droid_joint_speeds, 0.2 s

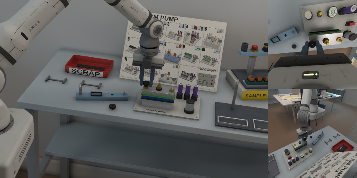R joints 50 44 86 0 50 136, 454 -472 103, 0 -1 -100, -10 -99 1, 25. Torso joints 480. Base. Camera -1063 -479 863, 89 3 -46, 7 -99 7

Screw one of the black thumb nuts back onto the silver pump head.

[0.00, -0.02, 0.03, 0.00, -0.03, -2.19, 0.68, 0.000, 0.000, 0.000, 0.00]
